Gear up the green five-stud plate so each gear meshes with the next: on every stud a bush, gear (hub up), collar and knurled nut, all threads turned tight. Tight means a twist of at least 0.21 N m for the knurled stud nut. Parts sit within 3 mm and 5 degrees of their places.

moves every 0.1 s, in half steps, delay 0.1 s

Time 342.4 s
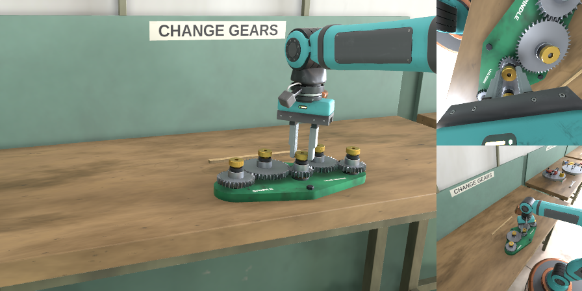C516 R550585502500600500419500559029

R501498498500642500500
R501498498500626500500
R501498498500608500500
R501498498500586500500
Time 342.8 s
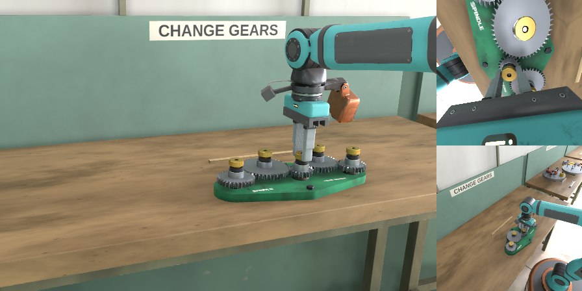C516 R550585502500600500478500598029

R501498498500564500500
R501498498500538500500
R501498498500520500500
hold
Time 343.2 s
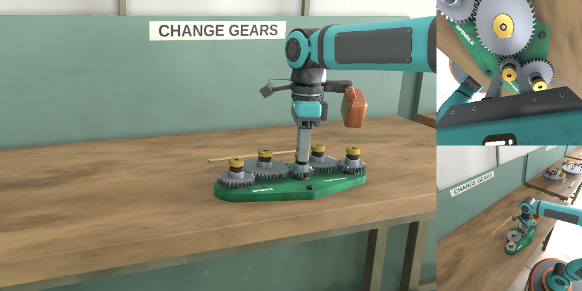C516 R550585502500600500504500600029

hold
hold
hold
R501498498500516500500
R501498498500530500500
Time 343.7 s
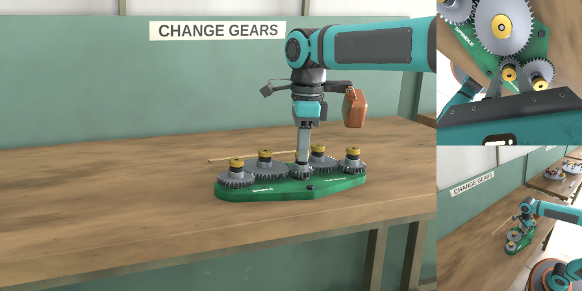C516 R550585502500600500508500600029

R501498498500530500500
hold
hold
hold
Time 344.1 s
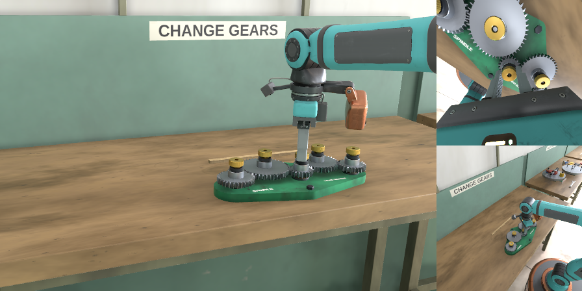C516 R550585502500600500519500598029

hold
hold
R501498498500502500521
hold
hold
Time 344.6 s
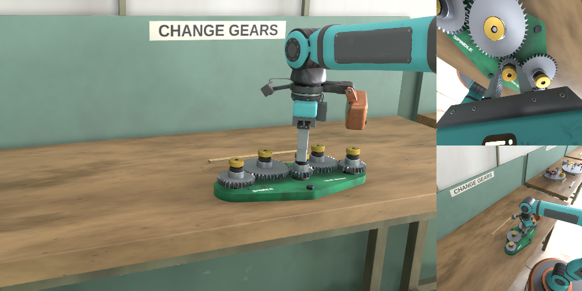C516 R550585502500600500520500598049

hold
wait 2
R503490499500486500500
R503478499500466500540
R501460498500434500540
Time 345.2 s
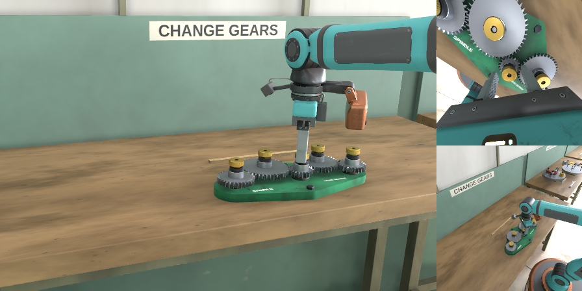C516 R550585502500600500519500598050

R501446498500408500540
R501434498500386500526
R501428498500376500500
R501426498500370500500
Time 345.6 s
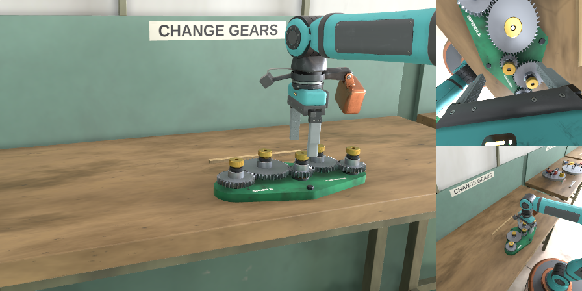C516 R550578503500600500476500597110

R501426498500368500500
R501426496499366502500
R501426496499366502500
R503424497499366502500
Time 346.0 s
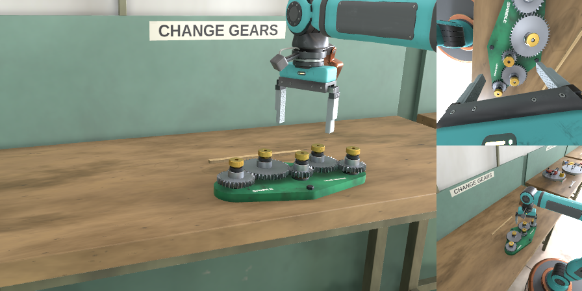C516 R550565503501600500413501549110

R503424499502370501500
R501430498502378501500
R501438498500392500500
R501452498500416500500
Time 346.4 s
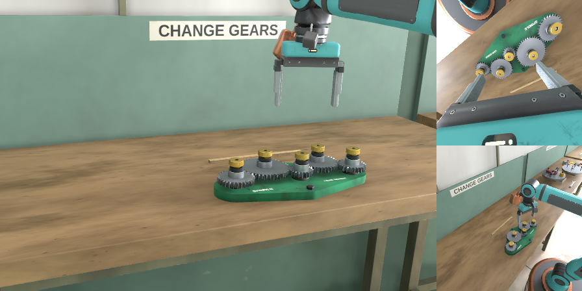C516 R550553503500600500402500481110

R501466498500442500500
R501480498500466500500
hold
hold
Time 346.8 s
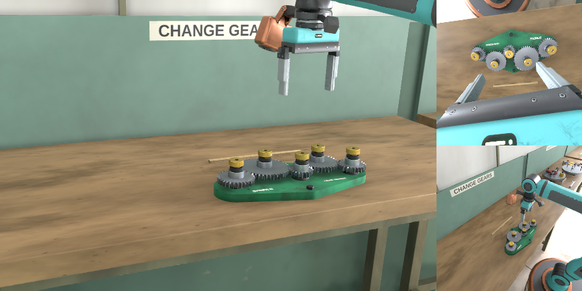C516 R550548503500600500413501450110

hold
hold
hold
hold
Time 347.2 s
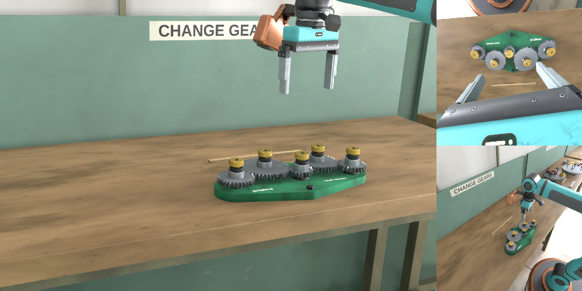C516 R550548503500600500414500449110

hold
hold
hold
hold
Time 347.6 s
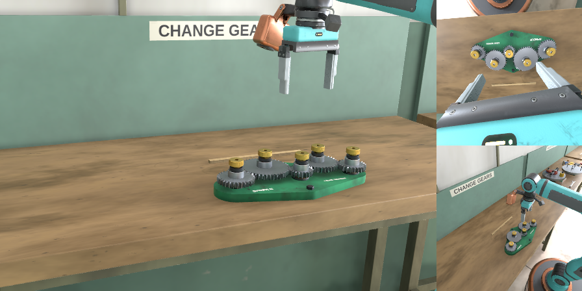C516 R550548503500600500414500449110

hold
hold
hold
hold
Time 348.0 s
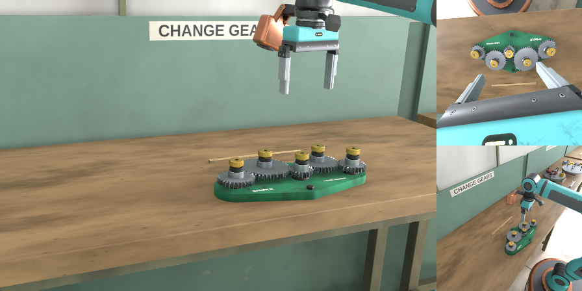C516 R550548503500600500414500449110

done
